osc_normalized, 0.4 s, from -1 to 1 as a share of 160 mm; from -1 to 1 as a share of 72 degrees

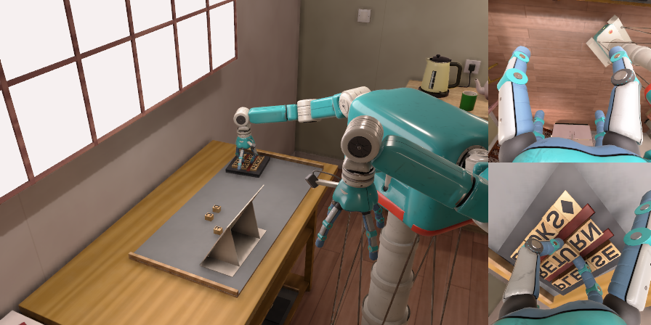R 246 -729 43, -6 6 -100, 73 -68 -8, 22, tips 0 -21 123, 99 0 106, 0 15 121, -89 0 113. L 464 319 461, 0 0 -100, 0 -100 0, 126, tips 0 73 123, 73 0 123, 0 -73 123, -73 0 123. Base. Camera 941 907 1043, -33 -80 -49, -92 39 -2

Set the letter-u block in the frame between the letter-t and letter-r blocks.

[0.000, 0.000, 0.000, 0.000, 0.000, 0.000, 0.35, 0.000, -0.080, 0.014, 0.000, 0.000, 0.000, 0.000, 0.116, 0.019, -0.051, 0.000, -0.036, 0.000, 0.000, 0.000, 0.000, 0.000, 0.000, -1.00, 0.000, 0.000, 0.000, 0.000, 0.000, 0.000, 0.000, 0.000, 0.000, 0.000, 0.000, 0.000, 0.000, 0.000, 0.000]
